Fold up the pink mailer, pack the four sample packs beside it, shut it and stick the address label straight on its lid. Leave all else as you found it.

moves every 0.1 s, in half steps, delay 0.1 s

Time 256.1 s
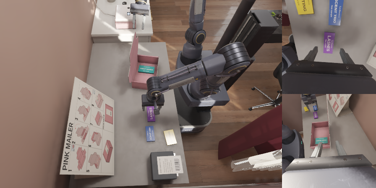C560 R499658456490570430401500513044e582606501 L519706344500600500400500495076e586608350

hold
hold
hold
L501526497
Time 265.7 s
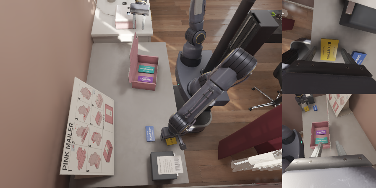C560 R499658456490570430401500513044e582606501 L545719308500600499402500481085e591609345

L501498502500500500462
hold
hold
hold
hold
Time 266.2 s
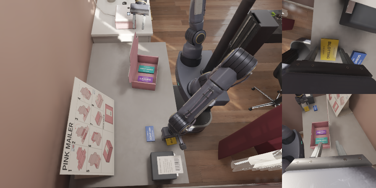C560 R499658456490570430401500513044e582606501 L545719308500600499402500481059e591609345

hold
hold
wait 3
L500452500
L499404503
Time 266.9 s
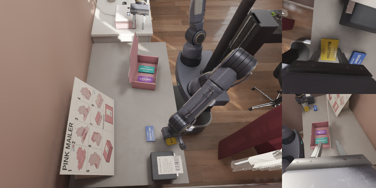C560 R499658456490570430401500513044e582606501 L545719308501600500402500481053e593608346

L497380514
L493392529500504500500
L485422552502520499500
L478456574502540499500
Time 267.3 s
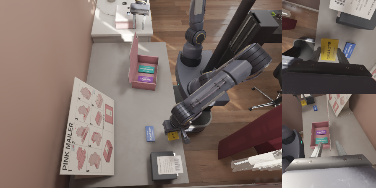C560 R499658456490570430401500513044e582606501 L543696312500600499401500483053e607606349

L471482588500556500500
L470494594500564500500
L471498595500564500500
L471500595502564499500
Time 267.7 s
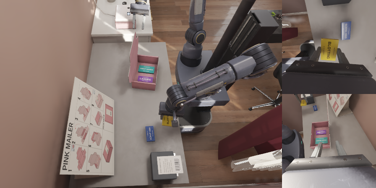C560 R499658456490570430401500513044e582606501 L537693330500600499403500523053e609607349

L471500595502566499500
L470500594500566500500
L470500594501566502500
L472500593501564502500
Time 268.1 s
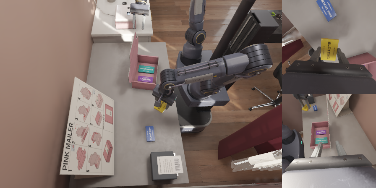C560 R499658456490570430401500513044e582606501 L531693350500600499425501566053e603606348

L472500593500564500500
L471500595500566500500
L472500593502564499500
L473500594503560501500
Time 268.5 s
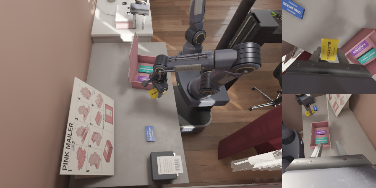C560 R499658456490570430401500513044e582606501 L525693370500600499463501593053e594606351

L476500602501546502500
L480500611500532500500
L482500615500522500500
L483502616501520502500
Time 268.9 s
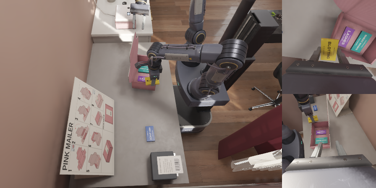C560 R499658456490570430401500513044e582606501 L520694391500600499493501600053e582607357

L485502618501520502500
L485502615502518499500
L485514608502518499500
L487534594501516502500
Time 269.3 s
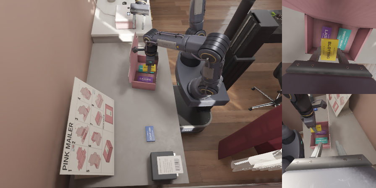C560 R499658456490570430401500513044e582606501 L516694416501600499507501600053e569609368

L490568563501512502500
L494592526
L498578501
L502544496
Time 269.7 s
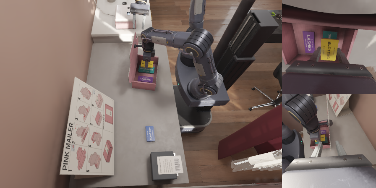C560 R499658456490570430401500513044e582606501 L514710427501600499514501599053e559614376

L502526496
L501524497
L501514497
hold
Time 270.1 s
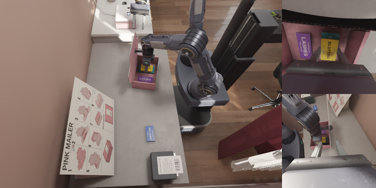C560 R499658456490570430401500513044e582606501 L514715427500600500513500599053e558615377

hold
hold
hold
L502498499500500500514
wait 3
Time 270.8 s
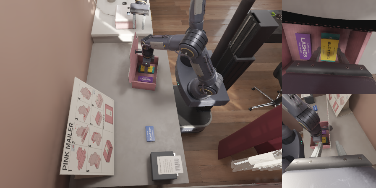C560 R499658456490570430401500513044e582606501 L514716427500600500513500599064e558615377

hold
hold
L502472499
L503424498
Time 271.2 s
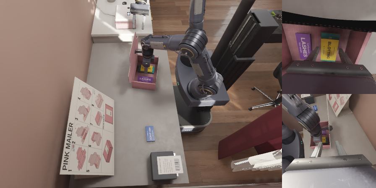C560 R499658456490570430401500513044e582606501 L514714426500600500513500599067e559614376

L504396485500498500508
L508398458500494500500
L505424426500488500500
L501466397500484500500
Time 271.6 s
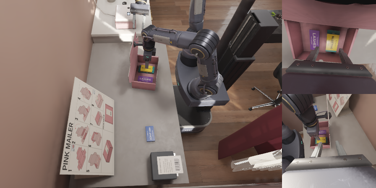C560 R499658456490570430401500513044e582606501 L514694419499600500509500600067e569609368

L498492377499480498500
L497500373499478498500
L497500373500478500500
L498500375498478501500
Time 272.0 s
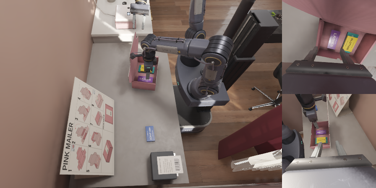C560 R499658456490570430401500513044e582606501 L513693393500600500494500600075e578608358

L501498375498466501500
L504498380500446500500
L508498385500430500500
L508500385500426500500
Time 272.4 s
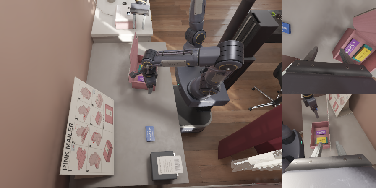C560 R499658456490570430401500513044e582606501 L514693368500600500459500591075e586607352

L508498385500424500500
L508498382499422498500
L509498384497424499500
L511500386498426501500
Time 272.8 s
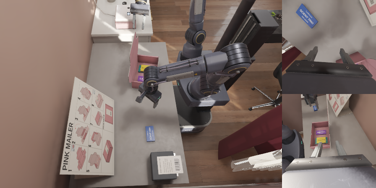C560 R499658456490570430401500513044e582606501 L515693344500600500417500556075e589607349

L511498383498424501500
L508498385500424500500
L507514398500432500500
L508540424498450501500
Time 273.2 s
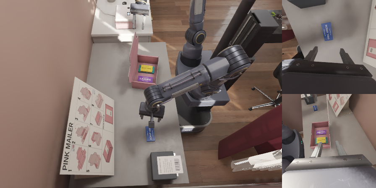C560 R499658456490570430401500513044e582606501 L517694320500600501400500506075e585609347

L506558452498468501500
L502562479
L502546496
L501520502
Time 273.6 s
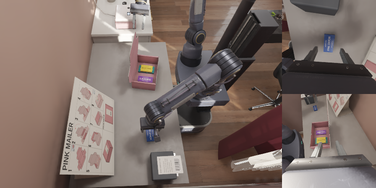C560 R499658456490570430401500513044e582606501 L517706313500600500400500491075e580611346

L501504502
hold
L501498502500500500500
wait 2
L502526499
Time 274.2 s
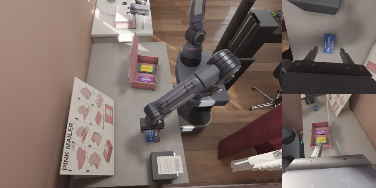C560 R499658456490570430401500513044e582606501 L517707314500600500400500491075e579611346

L502550496
L503550498
L502532499
L503524501
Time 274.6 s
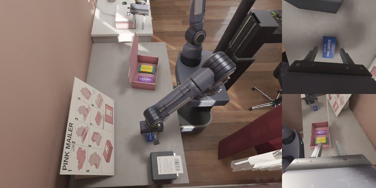C560 R499658456490570430401500513044e582606501 L517716313500600500400500492075e575613344

L501524502
L501514502
hold
hold
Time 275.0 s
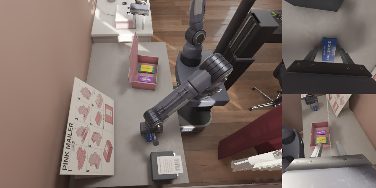C560 R499658456490570430401500513044e582606501 L517719313500600500400500492075e573614344

L503498501500500500462
hold
hold
hold
hold
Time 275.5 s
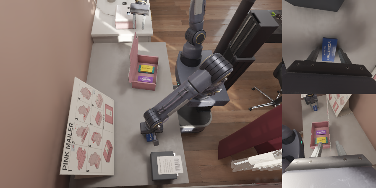C560 R499658456490570430401500513044e582606501 L517719313500600500400500492050e573614344

hold
hold
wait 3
L500452500
L499406503
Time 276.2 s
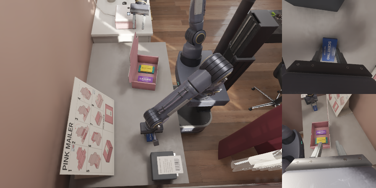C560 R499658456490570430401500513044e582606501 L518719313500600500400500492044e575614344

L500382514
L502396528500502500500
L499420552500520500500
L497452573499538498500
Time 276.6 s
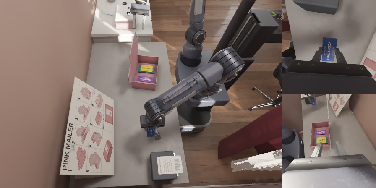C560 R499658456490570430401500513044e582606501 L517696317499600500400499493044e585609347

L494480587499554498500
L495494591500560500500
L497500590502562499500
L496500593502564499500
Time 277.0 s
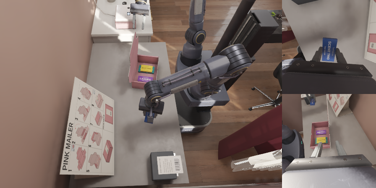C560 R499658456490570430401500513044e582606501 L516693335500600499405500532044e589608349

L496500593500564500500
L495500591500564500500
L495500591500564500500
L495500591502562499500
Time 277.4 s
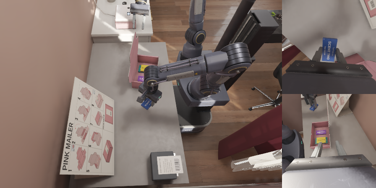C560 R499658456490570430401500513044e582606501 L515693354500600499430501571044e588607351

L496500593500564500500
L496500593500564500500
L495500591500560500500
L496502596502556499500
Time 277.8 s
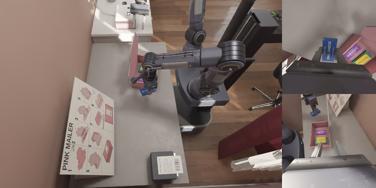C560 R499658456490570430401500513044e582606501 L513693373500600499469501595044e584607354

L494502604502548499500
L496504610501540502500
L495516608501534502500
L495536594500530500500
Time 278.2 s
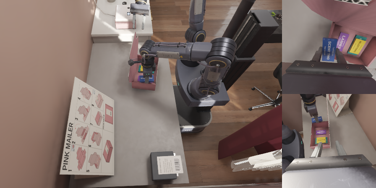C560 R499658456490570430401500513044e582606501 L512694395500600499502501600044e575608360

L495570559500520500500
L497590524
L499574503
L502546499
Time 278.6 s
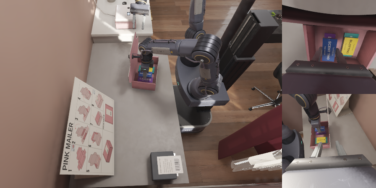C560 R499658456490570430401500513044e582606501 L511709406500600499514501599044e565612366

L501526497
L501522497
L502514499
hold
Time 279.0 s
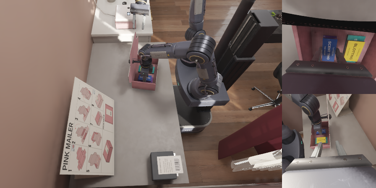C560 R499658456490570430401500513044e582606501 L511715405500600499514501599044e563613366

hold
L502500499500500500513
hold
hold
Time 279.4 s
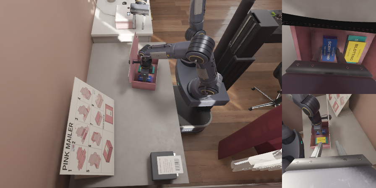C560 R499658456490570430401500513044e582606501 L511715405500600499514501599044e562613366

hold
hold
hold
L504490499
